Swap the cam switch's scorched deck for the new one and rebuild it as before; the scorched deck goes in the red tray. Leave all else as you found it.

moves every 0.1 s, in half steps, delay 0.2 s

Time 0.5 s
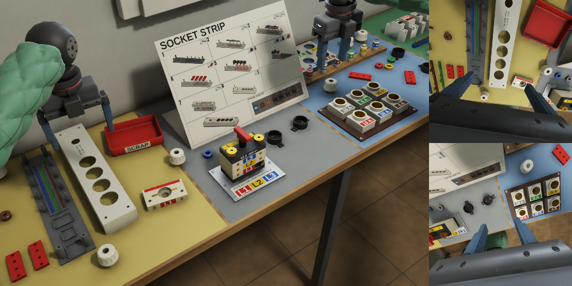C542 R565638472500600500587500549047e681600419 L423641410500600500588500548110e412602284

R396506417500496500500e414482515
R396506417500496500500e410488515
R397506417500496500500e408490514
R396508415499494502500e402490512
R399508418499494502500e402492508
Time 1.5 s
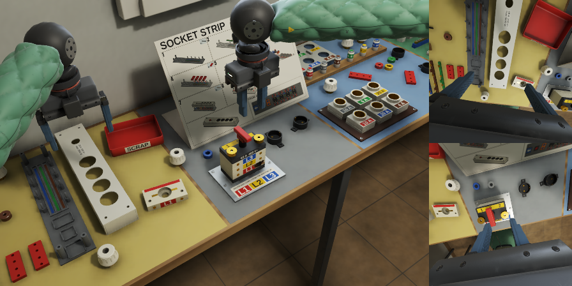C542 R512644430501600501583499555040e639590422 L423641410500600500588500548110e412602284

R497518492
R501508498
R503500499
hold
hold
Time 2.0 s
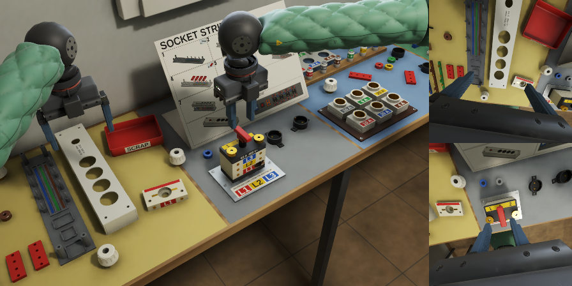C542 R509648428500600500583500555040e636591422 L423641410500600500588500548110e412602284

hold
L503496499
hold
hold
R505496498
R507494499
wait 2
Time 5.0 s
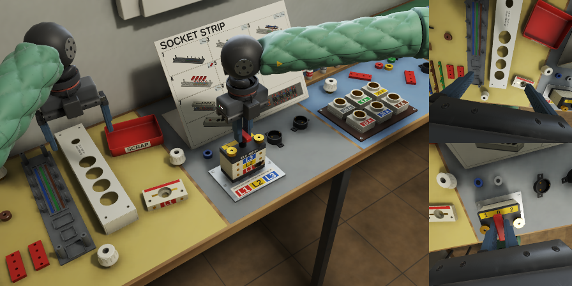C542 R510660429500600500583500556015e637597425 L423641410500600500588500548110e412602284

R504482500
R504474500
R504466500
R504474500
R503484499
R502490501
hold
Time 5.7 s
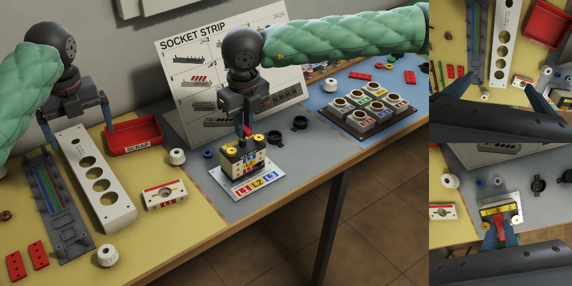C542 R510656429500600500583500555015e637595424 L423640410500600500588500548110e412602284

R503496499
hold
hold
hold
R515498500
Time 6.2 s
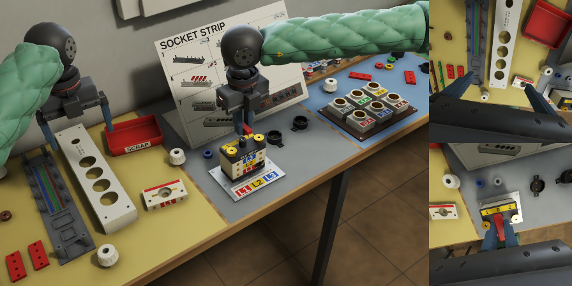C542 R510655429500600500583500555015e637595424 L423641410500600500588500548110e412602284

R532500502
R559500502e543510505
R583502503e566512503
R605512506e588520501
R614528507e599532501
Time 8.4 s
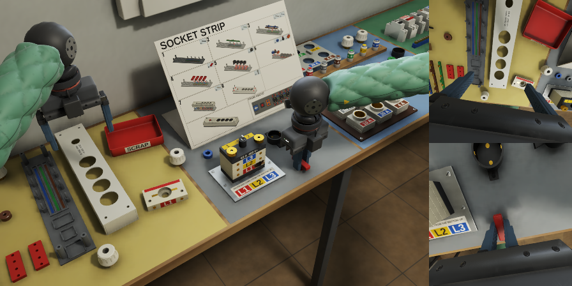C542 R547687431500600500583500555015e672612425 L423641410500600500588500548110e412602284

R503496499
hold
R503488499
R501478498
R501456498500502500500
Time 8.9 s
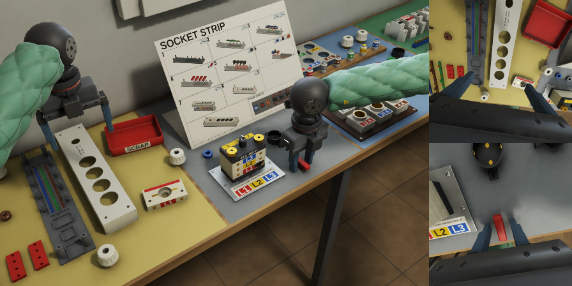C542 R547688431500600500583500555040e672612425 L423641410500600500588500548110e412602284

R501432498500506500500e491476494
R496422498500522500496e488468493
R490422498500546500500e481464492
R486438498500570500500e474464494
R483458500500584500500e470466494
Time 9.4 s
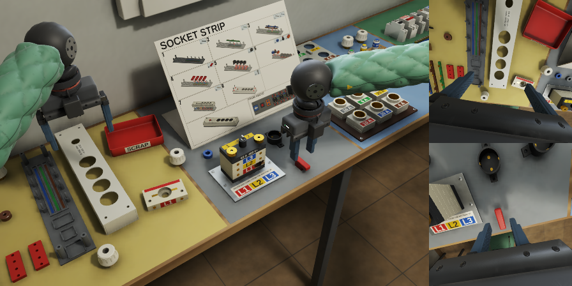C542 R546673431500600500589500545037e672604423 L423641410500600500588500548110e412602284

R480468501500594500500e467468495
R479472498500596500500e465468495
R481470499502596501500e466468493
R481470499502598501500e467466491
R481470499500600500500e465466490
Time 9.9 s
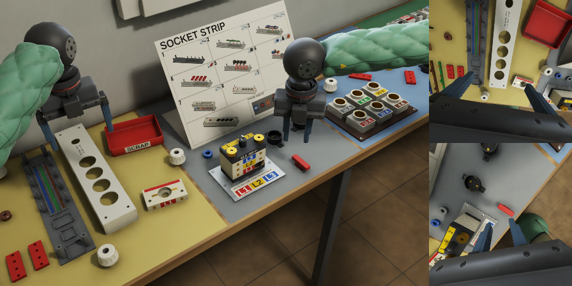C542 R541664431500600500597500475036e667595421 L423641410500600500588500548110e412602284

R481472499500598500500e463464489
R480478501500598500500e463466489
R480484501502596501500e463468489
R481490499502596501500e461470489
R483492500502596501500e461470489
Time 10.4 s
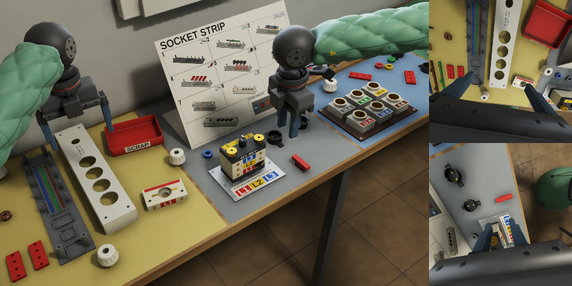C542 R535657431501600500532500405036e659582416 L423641410500600500588500548110e412602284

R481492499499598502500e460468486
R481494499499598502500e457468485
R481494499500598500500e453468483
R481494499500598500500e453468483
R483494500502598501500e452466480
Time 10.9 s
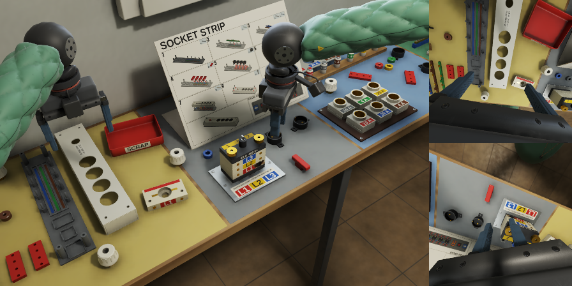C542 R530656432500600500454500411036e653574411 L423641410500600500588500548110e412602284

R483494500502596501500e449466477
R481492499500598500500e446466474
R481494499500598500500e443468475
R480494501500596500500e456488491
R485494500500590500500e478528523
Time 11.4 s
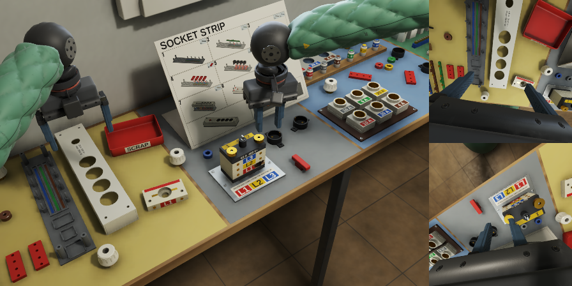C542 R524655432500600500402500481036e643562403 L423641410500600500588500548110e412602284

R488504502500576500500e491554544
R493516501500554500500e493556545
R496528498500530500500e490554541
R499536497e489550537
R503538499e487538527
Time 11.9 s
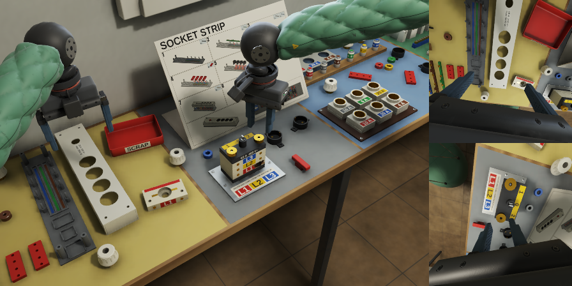C542 R520656432500600500414500551036e640566406 L423641410500600500588500548110e412602284

R503532499e485528520
R503522499502500501464
hold
hold
R503496499499500502500
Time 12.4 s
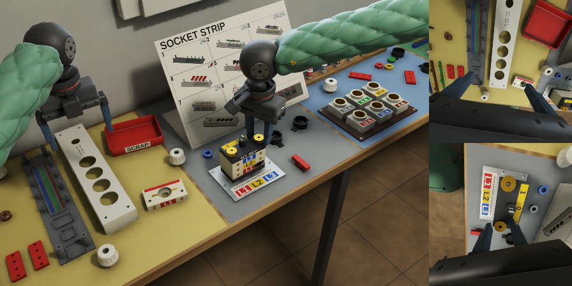C542 R519665432501600500417500556036e640572411 L423641410500600500588500548110e412602284

hold
hold
hold
hold
R503496499500454500500
R503496499500408500500
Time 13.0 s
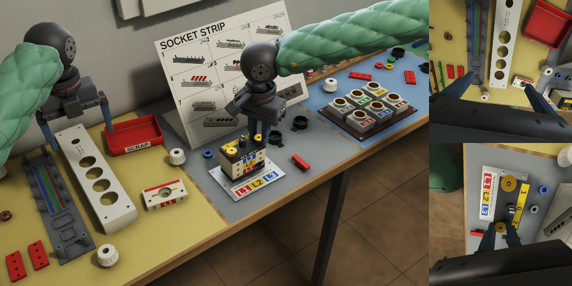C542 R520666432500600500417500556022e640572411 L423641410500600500588500548110e412602284

R503496499500390500500e502554533
R503496499500388500500
R503496499500384500500
R503496499500388500500e497550529
R503496499498388499500
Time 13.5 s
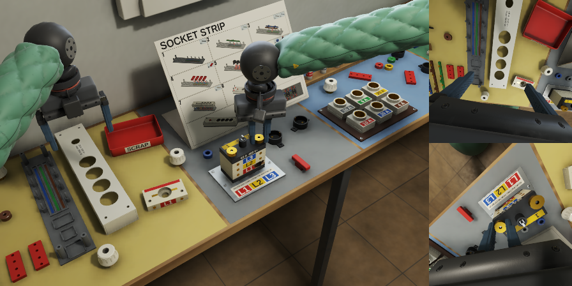C542 R520666432500600501403500475022e643581417 L423641410500600500588500548110e412602284

R503496499498386499500e493546523
R503496499500386500500
R503496499500388500500
R503496499500390500500e492544520
R503496499500388500500
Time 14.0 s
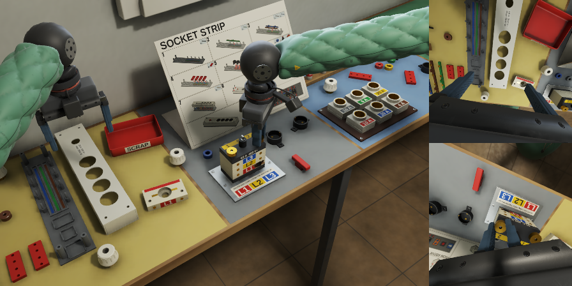C542 R520666432500600500472500404022e645592422 L423641410500600500588500548110e412602284

R503496499500386500500e489540517
R503496499500388500500
R503496499500386500500e488538514
R503496499500388500500
R503496499500386500500e487534512
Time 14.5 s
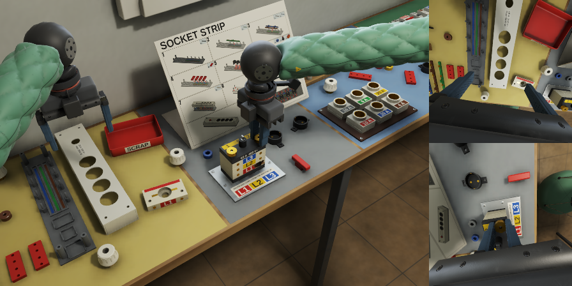C542 R520665432500600500574500433022e646602426 L423641410500600500588500548110e412602284

R503496499500390500500
R503496499500390500500
R503496499501386498500e487534512
R503496499501386498500
R503496499500388500500e484526508
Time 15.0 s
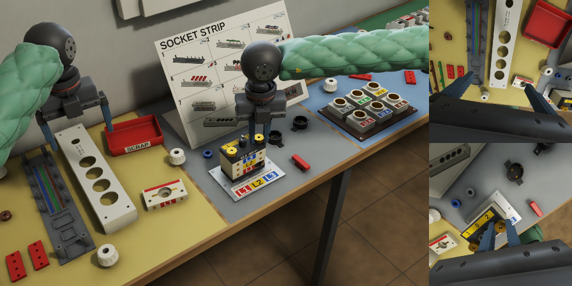C542 R520665432500600500598500521022e647609428 L423641410500600500588500548110e412602284

R503496499500386500500
R503496499500396500511
R503496499500432500500
hold
hold
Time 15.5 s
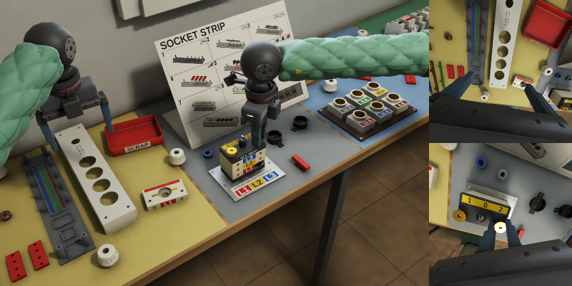C542 R520665432500600500535500594024e646616431 L423641410500600500588500548110e412602284

hold
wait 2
R503498499500546500500e490492498
R503498499500594500500
R503496499500614500500e489482495
R503498499500614500500
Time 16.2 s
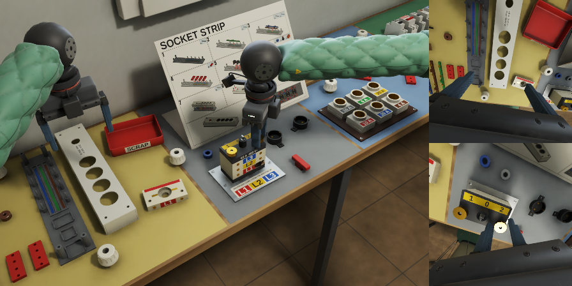C542 R520666432500600500545500589033e646614430 L423641410500600500588500548110e412602284

R503496499500614500500e489482495
R503498499500614500500
R503496499502616501500e490480494
R503496499502614501500
R503496499500616500500e488478493
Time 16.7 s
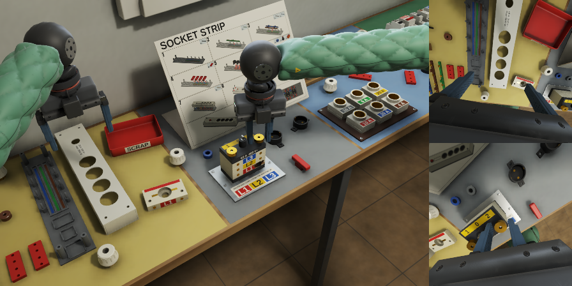C542 R519666432500600500600500495033e646606428 L423641410500600500588500548110e412602284

R503496499499616502500
R503498499499616502500e488476493
R504498500500616500500
R503496499500616500500
R503496499502614501500e485476490
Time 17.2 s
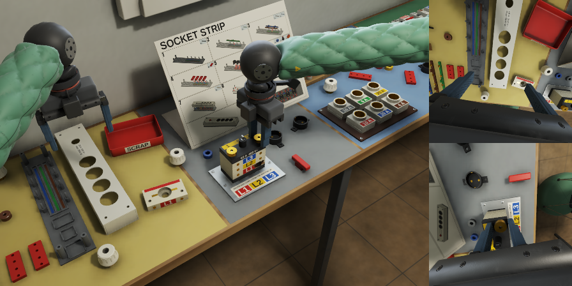C542 R519666432500600500554500416033e646600426 L423641410500600500588500548110e412602284

R503498499502616501500
R503496499500616500500e482470486
R503496499500616500500
R503496499500616500500
R503496499500616500500e480470485
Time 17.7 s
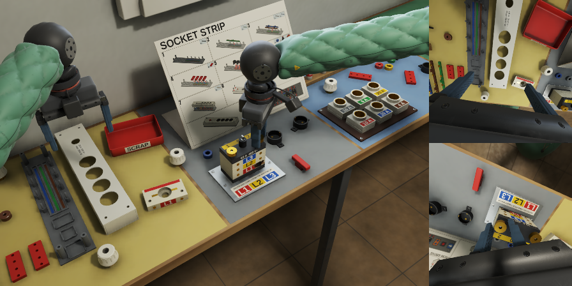C542 R520665432500600500444500417033e644589421 L423641410500600500588500548110e412602284

R503498499502616501500
R503496499502614501500e475464481
R503498499500614500500
R503496499499616502500
R503496499500616500500e469462475
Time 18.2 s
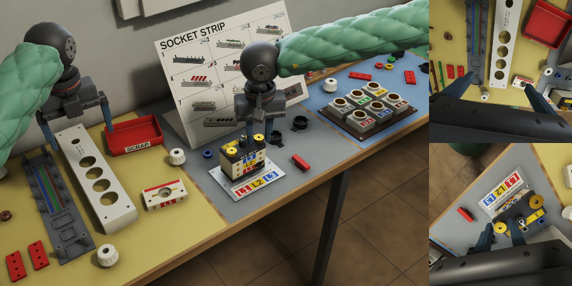C542 R520666432500600500400500497033e642580416 L423641410500600500588500548110e412602284

R503496499500614500500
R501496498500608500479
R503498499500568500500
R504496500500524500500
hold
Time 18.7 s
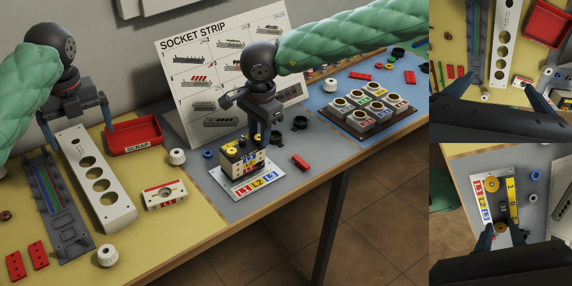C542 R519665432500600500453500588023e637567407 L423641410500600500588500548110e412602284

hold
hold
R504496500500452500500
R504496500500406500500e505550536
R504496500500386500500
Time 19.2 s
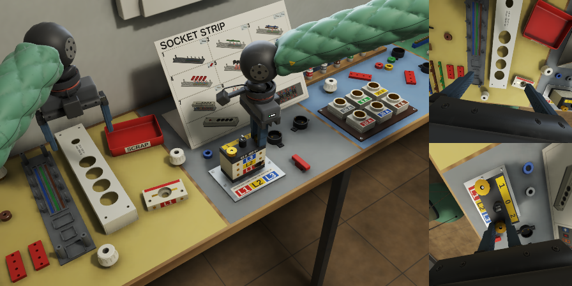C542 R519665432500600500454500589022e637567407 L423641410500600500588500548110e412602284

R503496499500384500500
R502496501500386500500e502558538
R502496501500384500500
R502496501500384500500e501554530
R502496501499386502500
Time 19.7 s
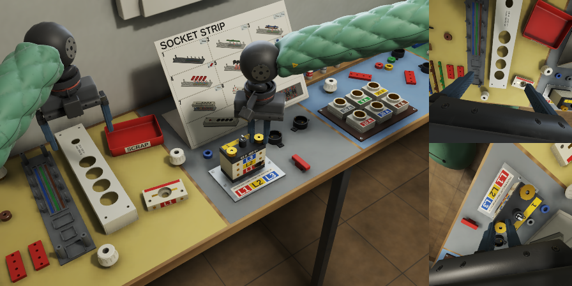C542 R520665432501600500400500506022e642578415 L423641410500600500588500548110e412602284

R502496501500384500500e498550527
R502496501500384500500
R502496501500386500500e493548523
R500496500500384500500
R500496500500386500500e492544520
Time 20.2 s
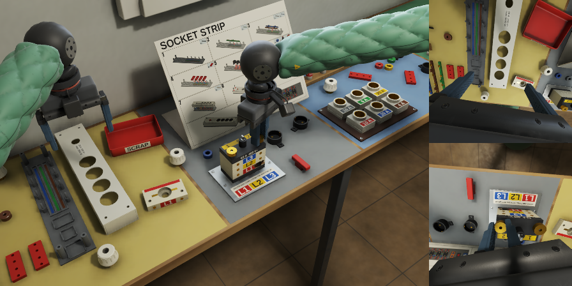C542 R520665432500600500446501416022e645589421 L423641410500600500588500548110e412602284

R501496498500386500500
R501496498500384500500e491542518
R501498498498384499500
R501496498498382499500e490540515
R501496498498382499500
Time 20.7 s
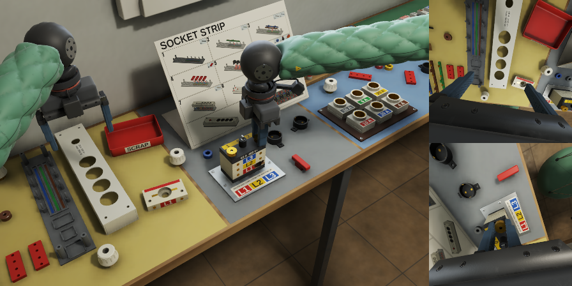C542 R520665432500600501555500416022e646601426 L423641410500600500588500548110e412602284

R501496498500386500500e490536513
R501496498498386499500
R502496496498386499500e489534511
R502498496498384499500
R502498496498384499500e489534511
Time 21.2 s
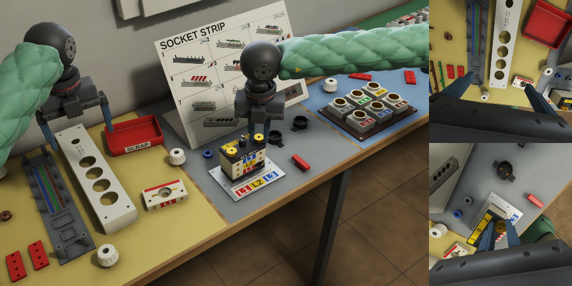C542 R520665432500600501600500507022e646608428 L423641410500600500588500548110e412602284

R503498497498382499500
R503498497500386500500e487532510
R503496497500394500511
R503498497500430500500
R503498497500472500500
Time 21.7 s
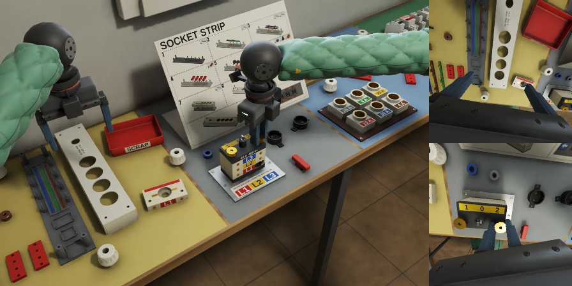C542 R519665432500600501553500585022e646613430 L423641410500600500588500548110e412602284

R503496499
hold
hold
hold
R503498499500548500500e492494499
R503498499500594500500
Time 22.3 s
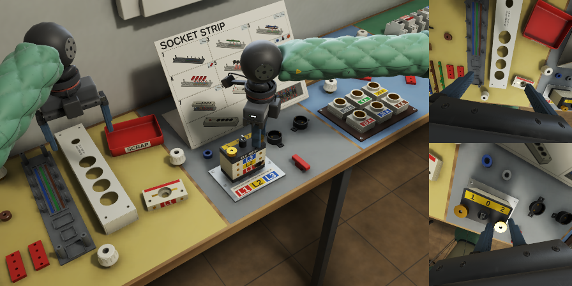C542 R520665432500600500534500594033e646616431 L423641410500600500588500548110e412602284

R503496499500612500500e489482495
R503498499500614500500
R503496499500616500500e489482495
R503496499499614502500
R503496499499616502500e491482494
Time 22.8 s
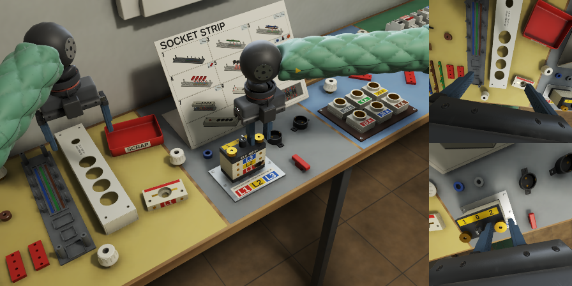C542 R519665432500600500593499536033e646610429 L423641410500600500588500548110e412602284

R503498499500616500500
R503496499500616500500e488478493
R503496499502614501500
R503496499502614501500e488478493
R503498499500616500500
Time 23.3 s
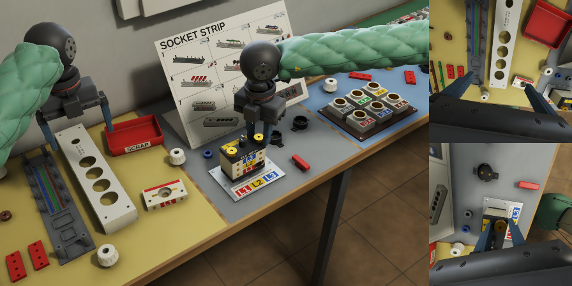C542 R519665432500600500577500437033e646603427 L423641410500600500588500548110e412602284

R503496499499616502500e489476491
R504498500500618500500
R503496499500614500500e483474489
R503496499500616500500
R503496499502614501500e483472489
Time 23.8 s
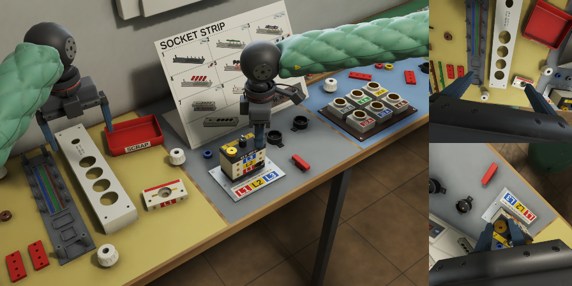C542 R520665432500600500482500402033e646595424 L423641410500600500588500548110e412602284

R503498499502614501500
R503498499500616500500e478468485
R503498499500616500500
R503494499502616501500
R503496499502616501500e475466481
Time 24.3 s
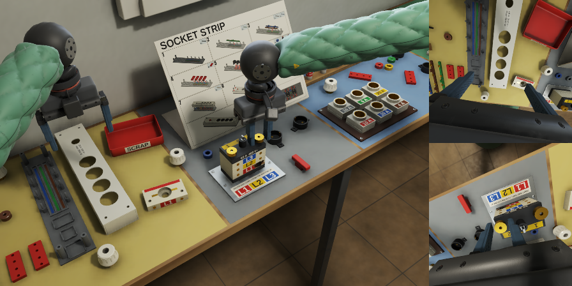C542 R520665432500600500406500466033e644585419 L423641410500600500588500548110e412602284

R503496499499614502500
R503496499499614502500e469464476
R503498499500616500500
R503496499500606500479
R503496499500568500500
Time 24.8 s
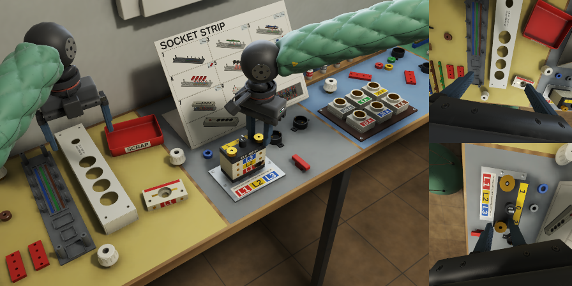C542 R520665432500600500425500566033e640573412 L423641410500600500588500548110e412602284

R503496499500524500500
R503498499500504500500
hold
hold
R503498499500452500500
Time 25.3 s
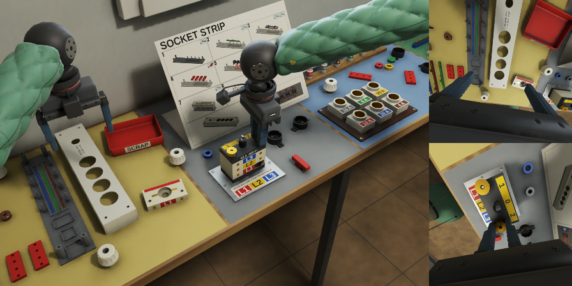C542 R519665432500600500458500591022e638567407 L423641410500600500588500548110e412602284

R503498499500406500500e503550536
R503498499500386500500
R503498499500384500500
R503498499500382500500e502560538
R503498499498380499500
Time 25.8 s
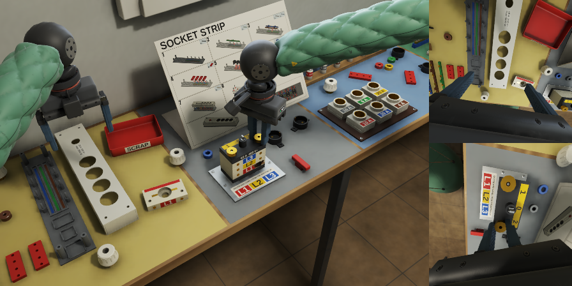C542 R520665432500600501412500548022e640573412 L423641410500600500588500548110e412602284

R503498499498386499500e498554532
R503498499498384499500
R503498499500382500500e498552527
R503498499500384500500
R503498499500384500500e495548524
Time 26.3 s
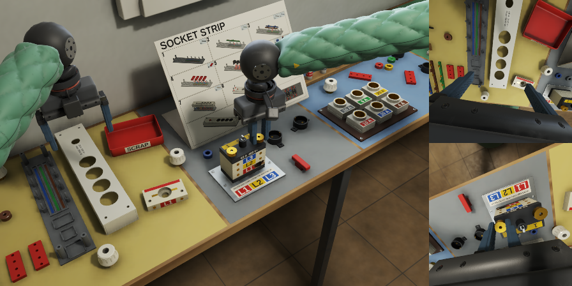C542 R520665432500600500416501446022e644585419 L423641410500600500588500548110e412602284

R503498499498386499500
R501498498498386499500e492546520
R501498498500384500500
R501498498500384500500e489542517
R501498498500384500500
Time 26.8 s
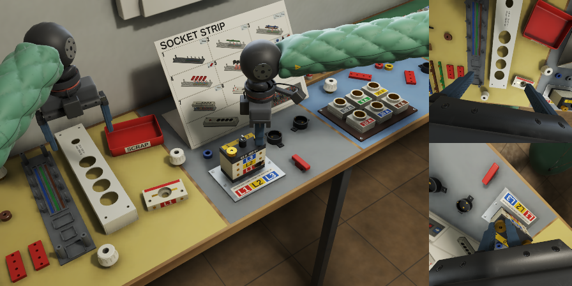C542 R520665432500600500505500400022e646596424 L423641410500600500588500548110e412602284

R501498498500384500500e491540516
R503498499498384499500
R503498499498384499500e490538513
R501498498498386499500
R501498498498384499500e487536512
